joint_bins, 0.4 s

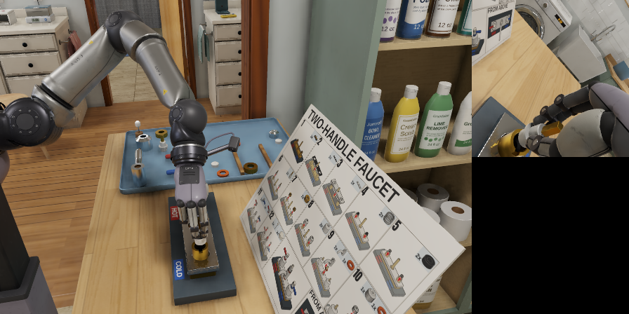R joints 152 45 -127 110 16 -29 55, -235 -480 992, -14 1 -99, -98 14 15, 10, tips 14 25 104, 21 47 106, 6 49 106, -8 36 47. Torso joints 720. Base. Camera -753 -448 1438, 85 -16 -50, -19 -98 -1

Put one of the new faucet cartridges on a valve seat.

142 127 122 125 125 128 115 0 128 128 128 128 128 128 128 128 128 128 128 128 128 128 128 128
